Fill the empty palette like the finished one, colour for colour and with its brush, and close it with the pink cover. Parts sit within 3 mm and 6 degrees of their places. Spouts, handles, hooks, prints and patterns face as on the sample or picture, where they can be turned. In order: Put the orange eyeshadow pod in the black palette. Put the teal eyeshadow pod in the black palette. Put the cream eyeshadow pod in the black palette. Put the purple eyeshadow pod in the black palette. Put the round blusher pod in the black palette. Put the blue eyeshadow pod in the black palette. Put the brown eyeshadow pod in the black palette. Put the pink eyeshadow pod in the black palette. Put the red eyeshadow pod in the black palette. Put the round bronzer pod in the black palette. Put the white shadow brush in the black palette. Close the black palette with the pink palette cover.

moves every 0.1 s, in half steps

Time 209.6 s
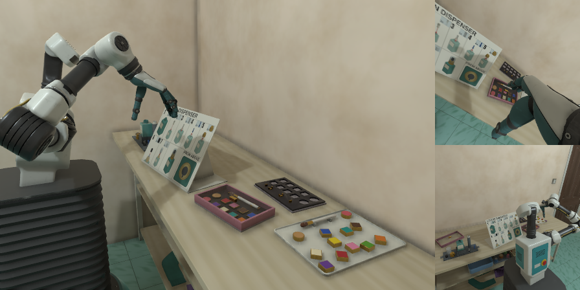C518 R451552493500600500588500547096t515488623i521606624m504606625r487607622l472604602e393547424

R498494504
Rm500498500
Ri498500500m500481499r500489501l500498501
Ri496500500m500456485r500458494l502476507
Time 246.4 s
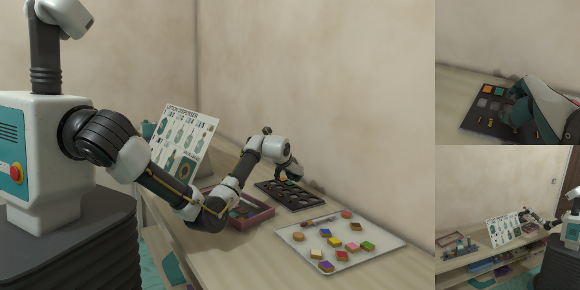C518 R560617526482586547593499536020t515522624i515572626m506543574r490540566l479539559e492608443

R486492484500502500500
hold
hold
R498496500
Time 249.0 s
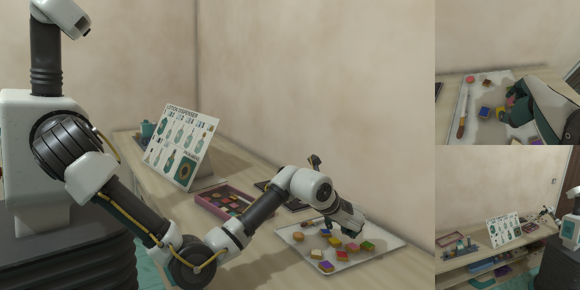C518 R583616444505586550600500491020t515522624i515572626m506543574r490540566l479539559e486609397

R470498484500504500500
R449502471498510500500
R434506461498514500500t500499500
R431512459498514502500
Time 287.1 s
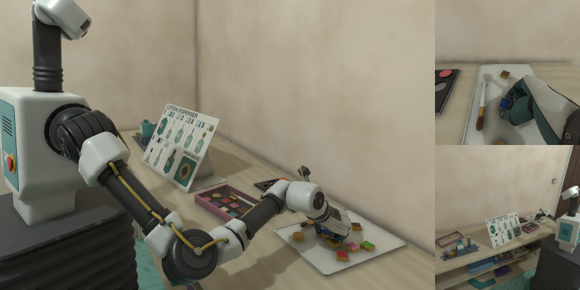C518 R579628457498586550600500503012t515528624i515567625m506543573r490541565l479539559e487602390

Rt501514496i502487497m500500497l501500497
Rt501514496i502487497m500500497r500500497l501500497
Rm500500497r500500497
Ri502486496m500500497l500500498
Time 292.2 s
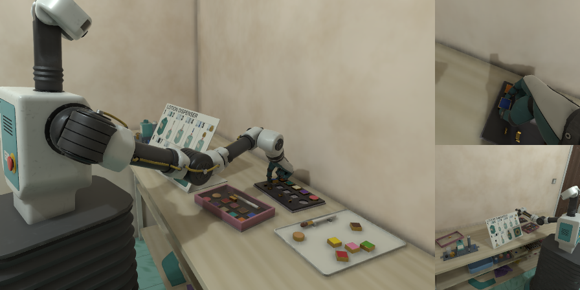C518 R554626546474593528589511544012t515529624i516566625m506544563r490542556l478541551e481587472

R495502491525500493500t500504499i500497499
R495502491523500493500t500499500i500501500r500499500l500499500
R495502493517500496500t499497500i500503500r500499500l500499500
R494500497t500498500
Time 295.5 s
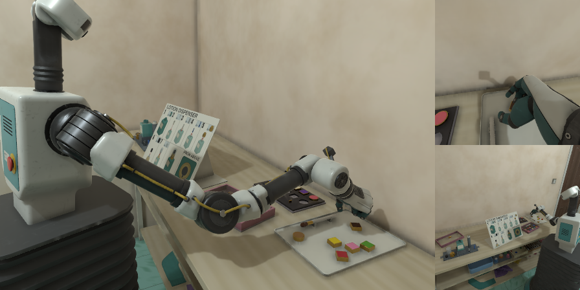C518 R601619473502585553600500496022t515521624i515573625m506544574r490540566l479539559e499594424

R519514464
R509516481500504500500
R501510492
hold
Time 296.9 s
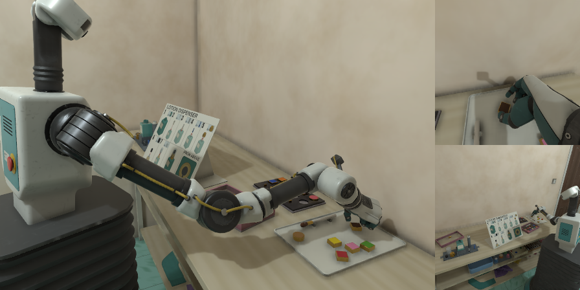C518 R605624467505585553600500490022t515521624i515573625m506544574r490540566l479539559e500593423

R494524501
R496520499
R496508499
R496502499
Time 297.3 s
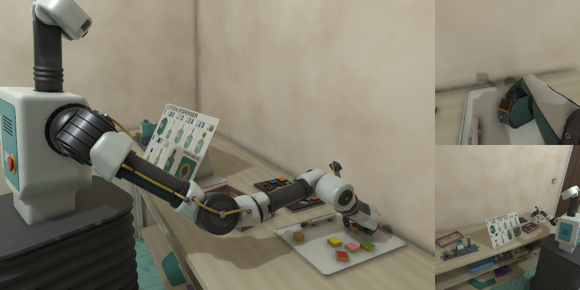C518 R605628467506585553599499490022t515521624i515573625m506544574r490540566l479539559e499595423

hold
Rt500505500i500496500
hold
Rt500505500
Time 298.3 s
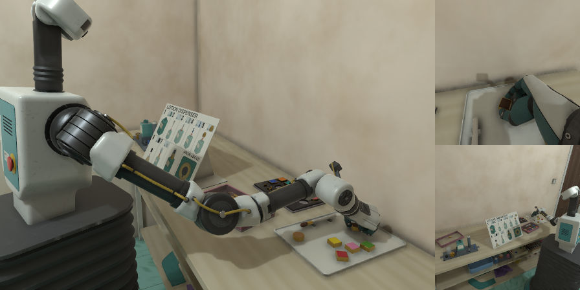C518 R605628467506585553599499490012t515528624i515567625m506544574r490540565l478539559e499595423

Rt501514496i502487496
Ri502487497m500500497r500500497
Rm500500497r500500497l501501498
Rm500500497l501500498
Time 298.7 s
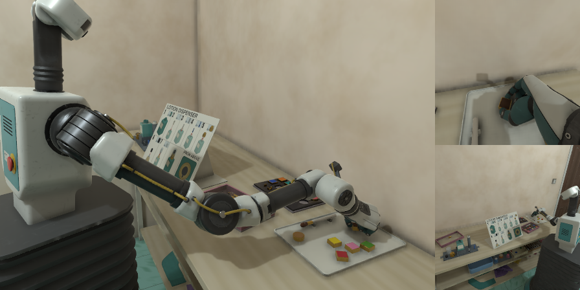C518 R605628467506585553599499490011t515529624i516567625m507544569r490540562l479540556e499595423

Rm500500497r500500497l500500498
Ri501486496m500500497r500500497l500500498
hold
R496486499m500500497r500501497l500501498
R496474501
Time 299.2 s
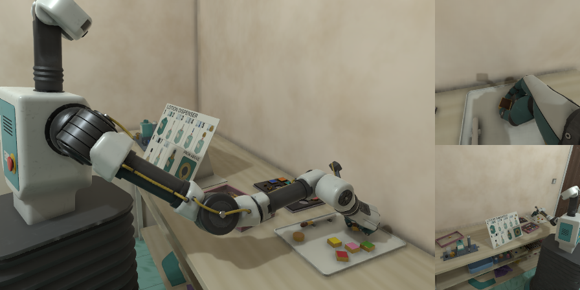C518 R605628467506585553599499490011t515529624i515567625m507544566r490540559l479540553e499595423

R488460513500498502500
R476452533498492502500m500501498r499501499l500501499
R460456557496486503500
R446472578494480503500
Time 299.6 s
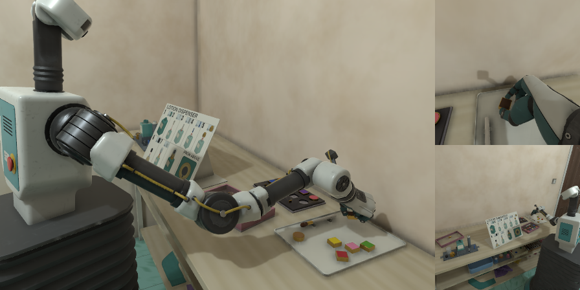C518 R601620473502585552600501494012t515529624i515567625m507545563r490541557l478541552e499595425

R438482591494476503500r500502499
R435488594493476505500
R435488596493476505500
R435490594493476505500
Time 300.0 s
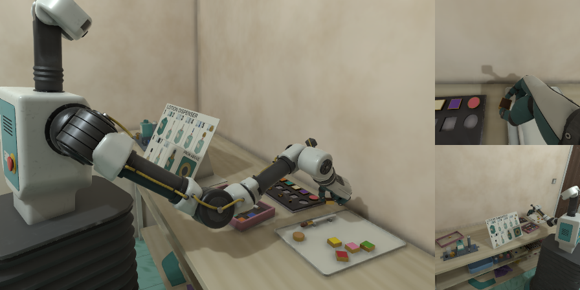C518 R590619489493587548600503508012t515529624i515567625m507545563r490543556l478541551e495597435

R433492594493476505500
R435494594493476505500
R435496596494476503500
R435500596494476503500
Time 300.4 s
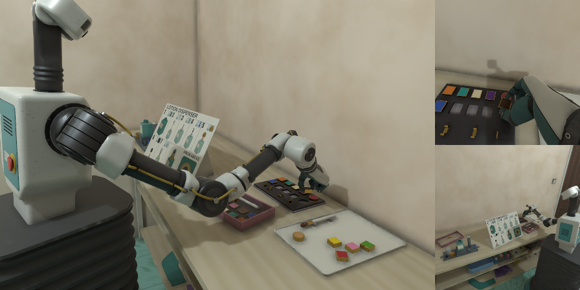C518 R575618510481589541596508527012t515529624i515567625m507545563r490543556l478541551e491596448

R435502594493476505500
R438500591493478505500
R443502581494480503500
R453506566496484501500
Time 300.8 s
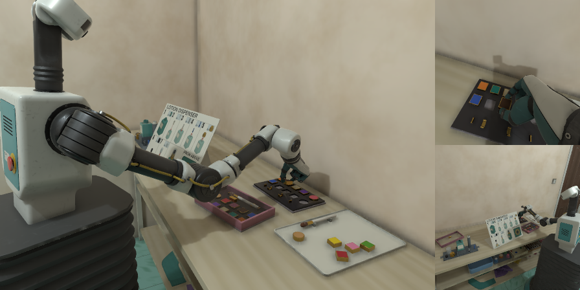C518 R563619528473590533590512541012t515529624i515567625m507545563r490543556l478541551e487591461

R466512548498488502500
R480518528498494502500
R489514511
R496506501
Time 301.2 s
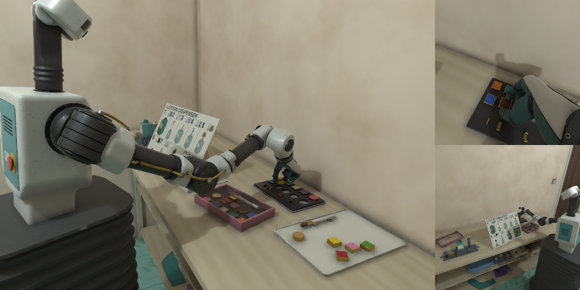C518 R558623535470591530588514546012t515529624i515567625m507545563r490543556l478541551e485589466

R496500499
hold
Rt500512497
hold
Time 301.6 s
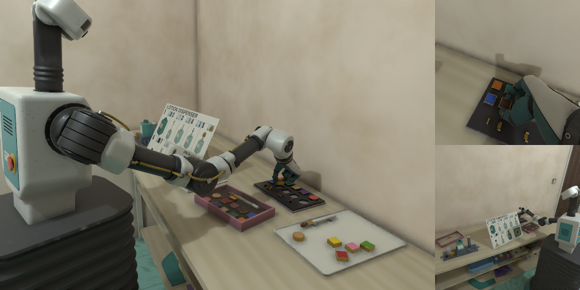C518 R558623535470591530588514546012t515529624i515567625m507545563r490543556l478541551e485589466

hold
hold
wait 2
R498498500
R500502500498500498500
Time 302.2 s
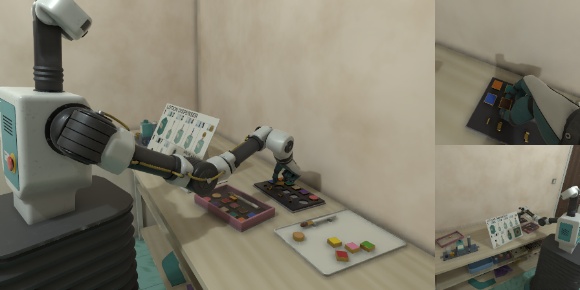C518 R558624535470591530588514546012t515529624i515566625m507545563r490543556l478541551e485589466

R500504500
R498504500
R498504500
R498504502
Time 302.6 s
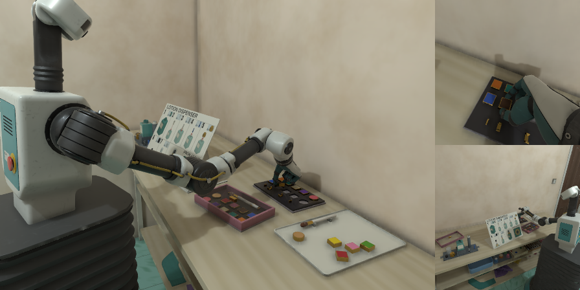C518 R559625535471591529588514545012t514529624i515566625m507545563r490543556l478541551e485589466

R499500504
R499498504
R498496504504500499500
R498498504506500497500
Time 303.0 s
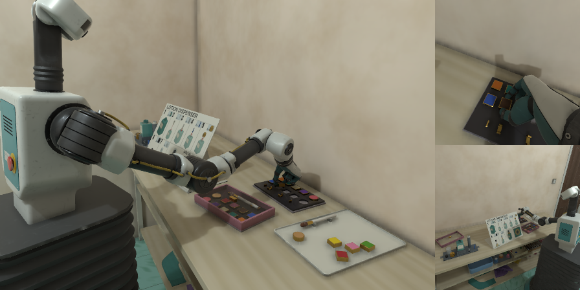C518 R559626536471591531588513546012t514529624i515566625m507545563r490543556l478541551e485589466

R498500498515500496500
R497502494521500495500t501510498i502490498
R495504489525500493500t500504499i500497499
R493502491523500493500t500499500i500502500
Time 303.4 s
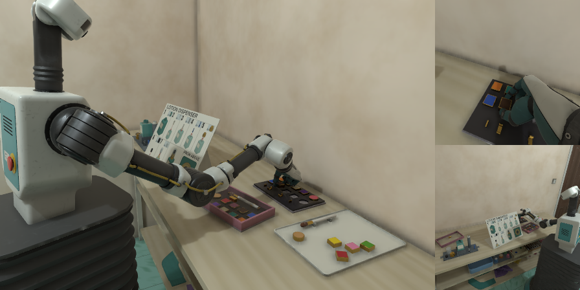C518 R559626536475587543588502547013t514528624i515567625m507545563r490543556l478541551e483596461

R495500495515500494500t500497500i499503500
R496498498
Ri500501500
hold
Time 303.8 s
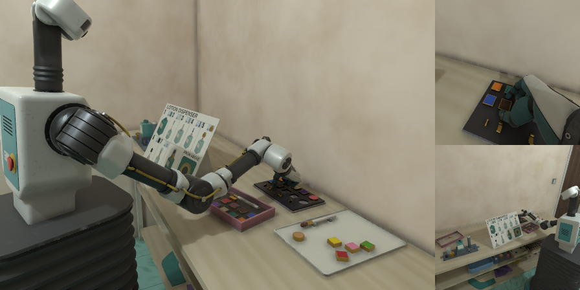C518 R559627535476585547588499547016t515526624i515569625m507545563r490543556l478541551e482600458

hold
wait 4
R499484496
R499470490500502500500t499496500i500502500
R506462472500512500500t500496500m500499503r500498502l500499502
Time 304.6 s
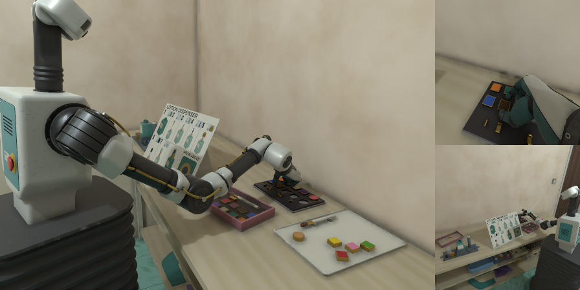C518 R559624534477585547589499546017t514525624i515570625m507545563r490543556l478541551e482600458

R510466455500524500500i500502500m500499506r500499504l501497503
R516476436500532500500r500497505l500498505
R520484424500538500500m500500506r500499506
R523490416500540502500i500501500m500500506r500500504l500500502
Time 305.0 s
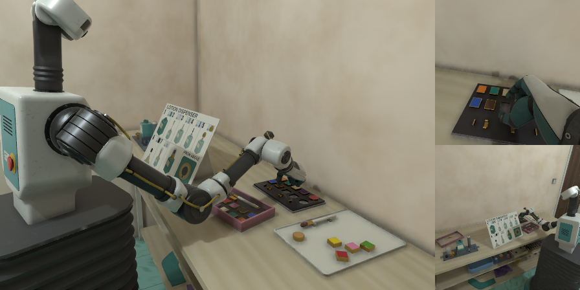C518 R563620523486585551596499527021t514522624i515572625m507544569r490540561l478539556e481605451

R523490418500540502500r500500504l501500502
R523490418498538500500r500500502
R522490420498538500500r500500502l501500502
R523492418498540500500l500500502
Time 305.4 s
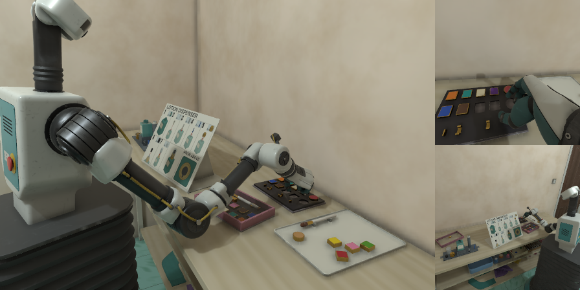C518 R569619506500585552600500500022t514522624i515573625m507544574r490540565l479539558e480610442

R522492420500540500500r500500501
R522494420500540500500
R524494420498540500500
R522494420498538500500
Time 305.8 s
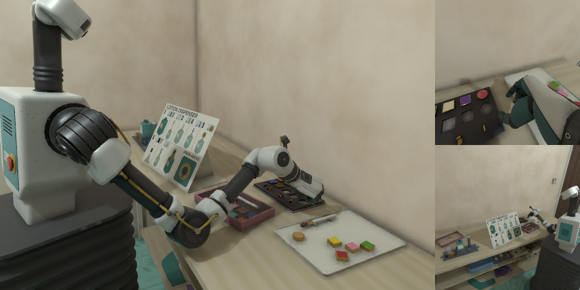C518 R575618489515585550596500472022t514522624i515573625m507544574r490540566l478539559e481612434

R522494420498538500500
R522496420500540502500
R524498420500540502500
R524498420498540500500
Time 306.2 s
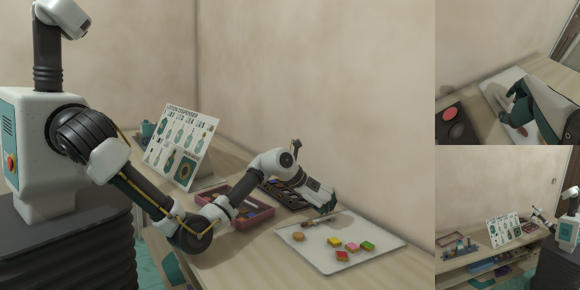C518 R580618473527586544585501447022t514522624i515573625m507544574r490540566l478539559e483612427

R524500420498540500500
R522500420498540500500
R522498422498540500500
R522500422498540500500
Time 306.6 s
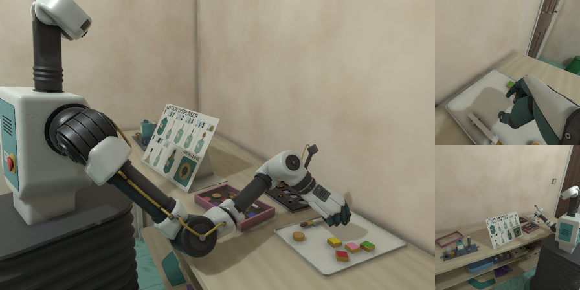C518 R586619457538586534567500426022t514522624i515573625m507544574r490540566l478539559e486610423

R524500424500538500500
R521504434500532500500
R517506446500528500500
R508512467498518500500
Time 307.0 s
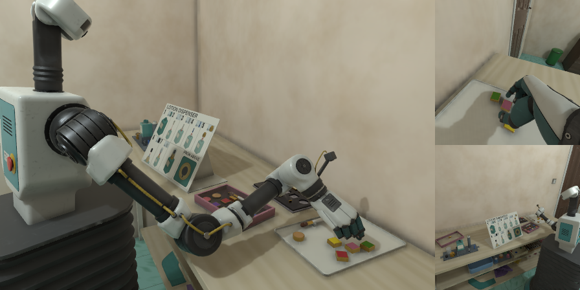C518 R591620443545586524548500412022t514522624i515573625m507544574r490540566l478539559e489607420

R502514482498510500500
R499510494
hold
hold
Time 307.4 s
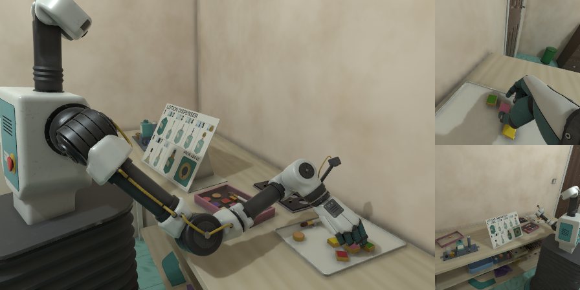C518 R592623440546586522544499410022t514522624i515573625m507544574r490540566l478539559e489607420

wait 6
R496508499
R496520501502502500500
R496528501
R496522501
